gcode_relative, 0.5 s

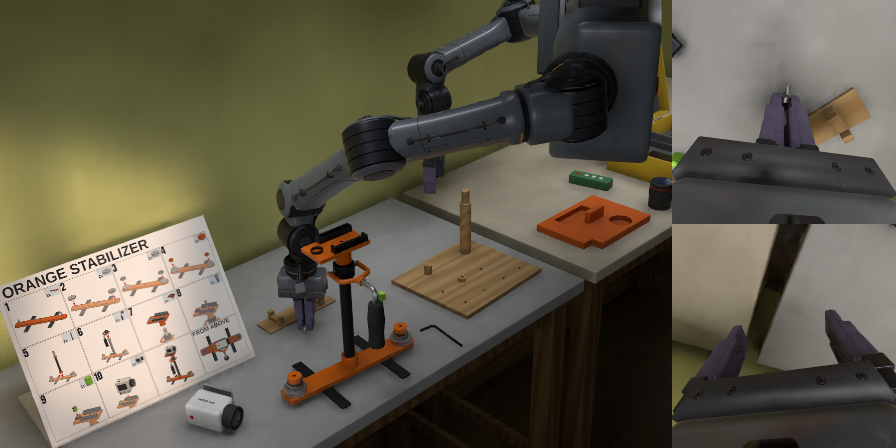R 395 -309 104, 0 0 -100, 0 100 0, 94. L 556 238 12, 0 0 -100, 99 13 0, 9. Base. Camera -32 1708 1049, 29 -84 -46, -95 -30 -6

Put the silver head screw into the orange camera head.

T2 G91 G1 X5.6 Y9.2 Z34.2 A0.0 B0.0 C0.0 S6.2
